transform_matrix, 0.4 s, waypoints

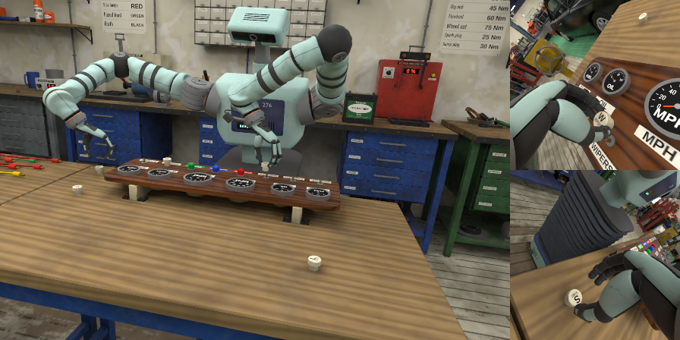R 322 -497 61, 0 -1 -100, -39 92 -1, 41, tips 13 13 104, 20 66 105, 5 66 105. L 360 74 113, 1 -1 -100, -29 -96 1, 19, tips 13 -25 104, 20 -56 105, 5 -56 105. Base. Camera 1295 215 390, -94 -17 -30, -20 98 6
right matrix: -0.923 -0.386 -0.001 0.322 -0.386 0.923 -0.006 -0.497 0.003 -0.005 -1.000 0.061; gripper: 0.041; thumb: 0.013 0.013 0.104; index: 0.020 0.066 0.105; middle: 0.005 0.066 0.105
left matrix: 0.956 -0.292 0.014 0.360 -0.292 -0.956 -0.010 0.074 0.016 0.006 -1.000 0.113; gripper: 0.019; thumb: 0.013 -0.025 0.104; index: 0.020 -0.056 0.105; middle: 0.005 -0.056 0.105
base: 0.000 0.000 0.000

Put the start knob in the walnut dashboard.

right matrix: -0.923 -0.385 -0.001 0.322 -0.385 0.923 -0.008 -0.497 0.003 -0.007 -1.000 0.061; thumb: 0.013 0.012 0.104
left matrix: 0.983 -0.186 0.002 0.335 -0.186 -0.983 0.000 0.080 0.002 0.000 -1.000 0.108; gripper: 0.004; thumb: 0.014 -0.040 0.100; index: 0.019 -0.048 0.103; middle: 0.005 -0.049 0.102
